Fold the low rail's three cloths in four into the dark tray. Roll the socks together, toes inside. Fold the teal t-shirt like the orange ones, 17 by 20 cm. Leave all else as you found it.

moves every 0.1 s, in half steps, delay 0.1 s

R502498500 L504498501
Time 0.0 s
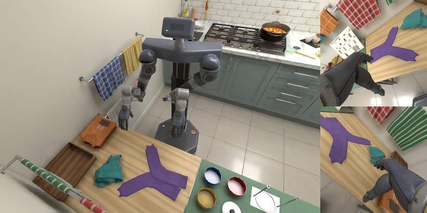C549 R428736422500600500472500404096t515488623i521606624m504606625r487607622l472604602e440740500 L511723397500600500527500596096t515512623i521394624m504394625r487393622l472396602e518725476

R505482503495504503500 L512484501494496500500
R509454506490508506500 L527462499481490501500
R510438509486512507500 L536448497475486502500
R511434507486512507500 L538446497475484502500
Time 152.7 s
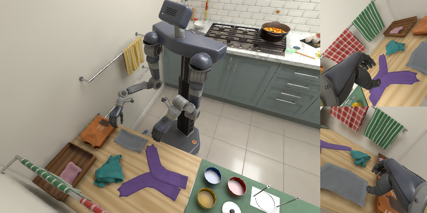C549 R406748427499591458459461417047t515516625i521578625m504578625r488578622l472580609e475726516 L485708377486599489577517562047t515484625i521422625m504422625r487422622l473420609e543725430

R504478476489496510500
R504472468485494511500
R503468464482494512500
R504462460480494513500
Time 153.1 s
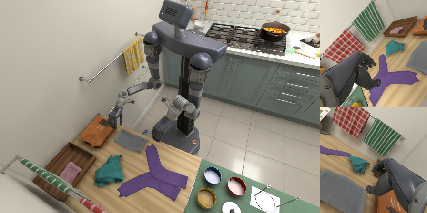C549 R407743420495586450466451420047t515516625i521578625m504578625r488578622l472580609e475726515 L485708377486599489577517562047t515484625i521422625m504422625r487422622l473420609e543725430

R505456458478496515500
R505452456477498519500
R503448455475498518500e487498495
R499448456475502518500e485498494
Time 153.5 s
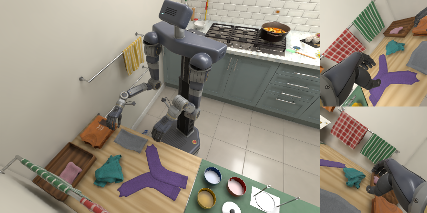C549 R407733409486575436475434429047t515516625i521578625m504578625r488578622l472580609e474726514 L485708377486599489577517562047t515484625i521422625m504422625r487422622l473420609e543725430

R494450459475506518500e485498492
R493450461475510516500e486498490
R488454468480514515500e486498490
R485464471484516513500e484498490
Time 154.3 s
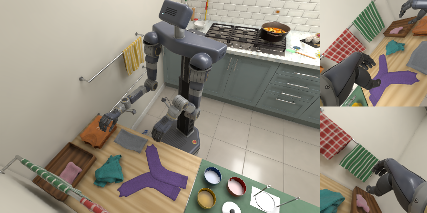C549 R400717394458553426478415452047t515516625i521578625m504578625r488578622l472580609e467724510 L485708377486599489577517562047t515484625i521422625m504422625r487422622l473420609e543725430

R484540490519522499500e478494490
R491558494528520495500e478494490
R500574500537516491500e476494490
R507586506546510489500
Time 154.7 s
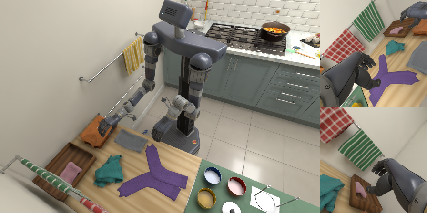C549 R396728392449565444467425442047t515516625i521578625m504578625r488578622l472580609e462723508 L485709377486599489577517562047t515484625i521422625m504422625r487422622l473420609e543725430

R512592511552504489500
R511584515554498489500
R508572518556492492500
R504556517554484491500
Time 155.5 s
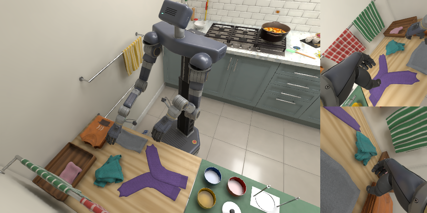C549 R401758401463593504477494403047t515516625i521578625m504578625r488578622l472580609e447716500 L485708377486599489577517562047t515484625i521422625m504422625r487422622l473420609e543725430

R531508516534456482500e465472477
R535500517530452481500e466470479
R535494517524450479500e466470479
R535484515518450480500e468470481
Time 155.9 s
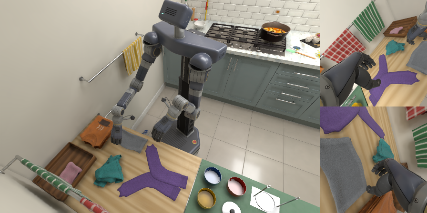C549 R408760405473595517513521403047t515516625i521578625m504578625r488578622l472580609e440711495 L485708377486599489577517562047t515484625i521422625m504422625r487422622l473420609e543725430

R534478513514450479500e471470482
R532474512507452479500e473470483
R530470512503454480500e475472485
R528468511499456479500e477472486
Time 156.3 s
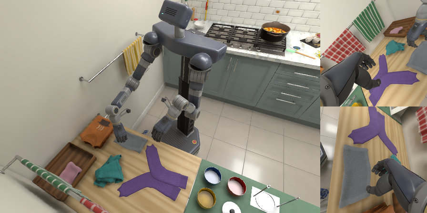C549 R415755407481597516551524417047t515516625i521578625m504578625r488578622l472580609e433704492 L485708377486599489577517562047t515484625i521422625m504422625r487422622l473420609e543725430

R525466508497458481500e479474486
R521464507494462484500e482476489
R519466507493466486500e484478490
R517470506493472486500e486480490
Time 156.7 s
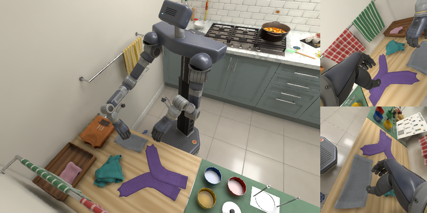C549 R421748408490599509577513437047t515516625i521578625m504578625r488578622l472580609e429699490 L485708377486599489577517562047t515484625i521422625m504422625r487422622l473420609e543725430

R513472505493476488500e489482493
R511476507492480490500e491486494
R509480504494484492500e493488494
R507486504495488495500e495490495
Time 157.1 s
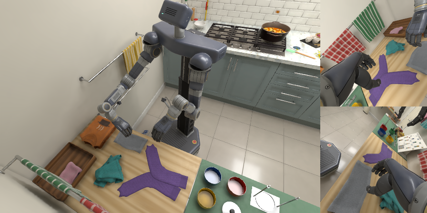C549 R424743409498600502588503452047t515516625i521578625m504578625r488578622l472580609e426696489 L485708377486599489577517562047t515484625i521422625m504422625r487422622l473420609e543725430

R503490503497494497500
R501494502499498498500
R501498502
hold
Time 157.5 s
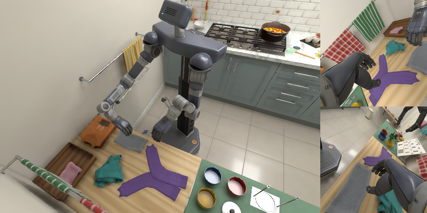C549 R424741409500600500590500456047t515516625i521578625m504578625r488578622l472580609e426695488 L485708377486599489577517562047t515484625i521422625m504422625r487422622l473420609e543725430

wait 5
R501498504
hold
hold
hold
R502504500e499502496 L501504502e499506498
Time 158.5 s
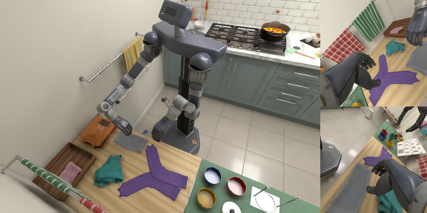C549 R424741409500600500590500456047t515516625i521578625m504578625r488578622l472580609e426695489 L485708377486599489577517562047t515484625i521422625m504422625r487422622l473420609e543725430

R502516500e499514496 L501516502e499518498
R501532502e499530496 L501532502e500532498
R501544502e501538496 L500544502e501540504
R501550502e503540497 L500550502e504542509
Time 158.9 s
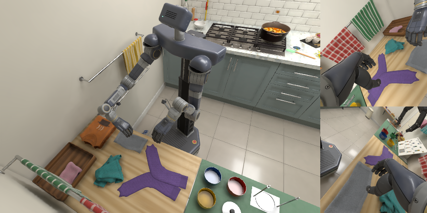C549 R424747409500600500590500456047t515516625i521578625m504578625r488578622l472580609e426699489 L485714377486599489577517562047t515484625i521422625m504422625r487422622l473420609e543728431

R501544502e501538496 L501544502e503540505
R501536502e499536496 L504538501e499540498
R501536502e499538496 L502536500e497540495
R501534502e499538498 L500534502e498540493
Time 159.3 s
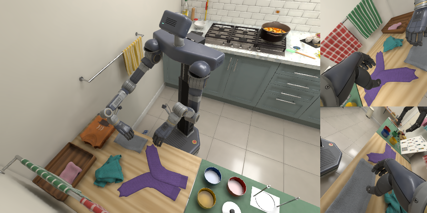C549 R424756409500600500590500456047t515516625i521578625m504578625r488578622l472580609e426708489 L485724377486599489577517562047t515484625i521422625m504422625r487422622l473420609e544738432

R501524502e497534497 L501524502e492536483
Le493520486
hold
hold
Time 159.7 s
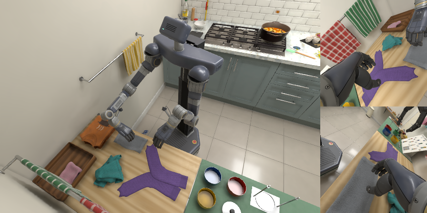C549 R424761409500600500590500456047t515516625i521578625m504578625r488578622l472580609e425715489 L485728377486598489577517562047t515484625i521422625m504422625r487422622l473420609e543745430

hold
hold
R502510500t500495500i500505500m500505500r500505500l500505500
R502518500t500487500i500513500m500513500r500514500l500512499 L500500502
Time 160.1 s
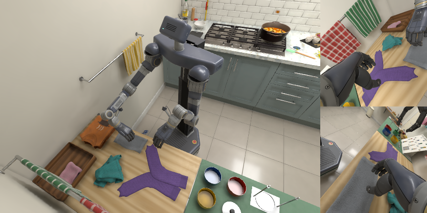C549 R424761409500600500590500456048t515515625i521578625m504578625r488578622l472580609e426715489 L485728377486599489577517562047t515484625i521422625m504422625r487422622l473420609e543745430

R501520502t500487500i500513500m500513500l500511499
R500520502i500508500m500508500
R500520502l500502499
R501520502
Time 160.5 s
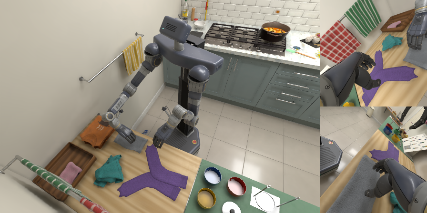C549 R424766409500600500590500456074t515502625i521592625m504592625r488592622l472593608e426716488 L485728377486599489577517562047t515484625i521422625m504422625r487422622l473420609e543745430

R501520502
R501518502
R501518502
R501520502
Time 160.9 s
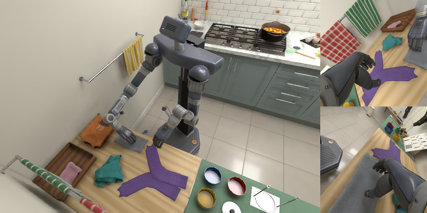C549 R424770409500600500590500456075t515502625i521592625m504592625r488592622l473590609e427717488 L485728377486599489577517562047t515484625i521422625m504422625r487422622l473420609e543745430

R502520500502500500500
R502516500
R500508502
hold
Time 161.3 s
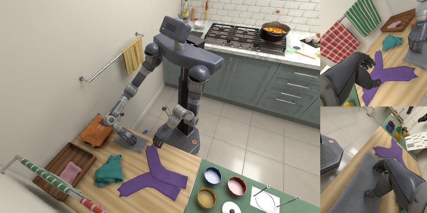C549 R424775409500600501590500456075t515502625i521592625m504592625r488592622l473590609e428717487 L485728377486599489577517562047t515484625i521422625m504422625r487422622l473420609e543745430

R501500502
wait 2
R501500502
R501502502
R501504502
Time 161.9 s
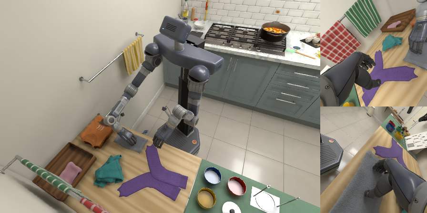C549 R424775409500600501590500456075t515502625i521592625m504592625r488592622l473590609e429717487 L485728377486599489577517562047t515484625i521422625m504422625r487422622l473420609e543745430

R502504500
R502502500
R501502502
R501504502
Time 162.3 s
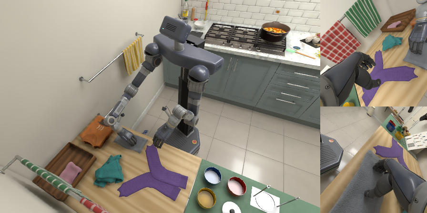C549 R424776409500600501590500456075t515501625i521592625m504592625r488592622l473590609e429717487 L485728377486599489577517562047t515484625i521422625m504422625r487422622l473420609e543745430

R500506502
hold
R501506502
R501508502
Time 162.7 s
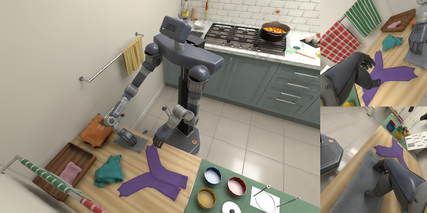C549 R424777409500600501590500456075t515501625i521592625m504592625r488592622l473590609e429717486 L485728377486598489577517562047t515484625i521422625m504422625r487422622l473420609e543745430

R501500502500500500500
hold
hold
Rt500501499m499500500
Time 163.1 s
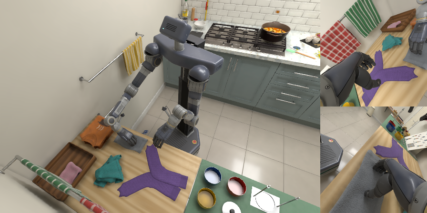C549 R424777409500600500590500456075t515501625i521592625m504592625r488592622l473590609e429717486 L485728377486599489577517562047t515484625i521422625m504422625r487422622l473420609e543745430

R501500502
Rt500501500i499500501
Rt500504500i499498500m500499500l499500500
Rt500507500i500495500m500495500r500496500l500496500
R501502502i500497499
R501504502t500507500i500495500m500495500r500496500
